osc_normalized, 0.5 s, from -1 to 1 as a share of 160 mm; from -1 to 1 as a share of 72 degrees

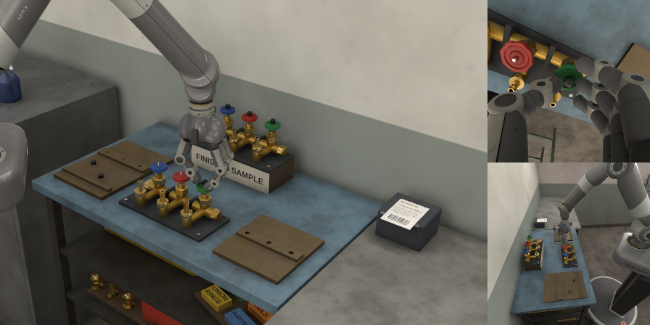R 574 85 123, 3 -1 -100, 88 -48 3, 19, tips 0 -22 176, 30 18 177, 0 21 178, -30 18 177. Base. Camera 324 -1283 917, 22 85 -48, 97 -24 2

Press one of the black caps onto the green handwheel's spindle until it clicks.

[0.016, -0.007, 0.077, 0.004, 0.022, 0.000, 0.74, 0.000, 0.000, 0.000, 0.000, 0.006, -0.001, 0.000, -0.006, 0.000, 0.000, 0.002, 0.006, 0.000, 0.000, 0.000]
